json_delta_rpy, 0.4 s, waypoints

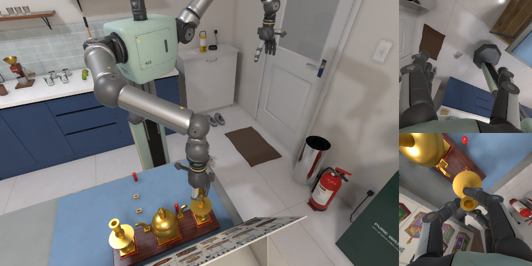R 652 -262 230, 0 0 -100, -36 93 0, 26, tips 0 -16 144, 23 4 145, 0 28 147, -23 4 145. L 456 472 517, 0 0 -100, 0 -100 0, 126, tips 0 76 145, 23 -74 147, 0 -74 147, -23 -74 147. Base. Camera 990 -592 906, -55 55 -63, 73 68 -3

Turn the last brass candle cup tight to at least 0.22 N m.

{"right": {"position": {"x": -4.4, "y": 0.6, "z": 0.0}, "rotation": {"roll": -0.1, "pitch": 0.0, "yaw": -50.0}, "grip": 0.09, "thumb": {"thumb_x": 0.0, "thumb_y": 8.7, "thumb_z": -3.2}, "index": {"index_x": 0.0, "index_y": -1.3, "index_z": -0.4}, "middle": {"middle_x": 0.0, "middle_y": -9.2, "middle_z": -2.0}, "ring": {"ring_x": 0.0, "ring_y": -0.4, "ring_z": -0.1}}, "left": {"position": {"x": -0.1, "y": 0.1, "z": 0.3}, "rotation": {"roll": 0.1, "pitch": 0.0, "yaw": 0.0}}, "base": {"forward": 0.0, "left": 0.1, "turn_left": 0.0}}
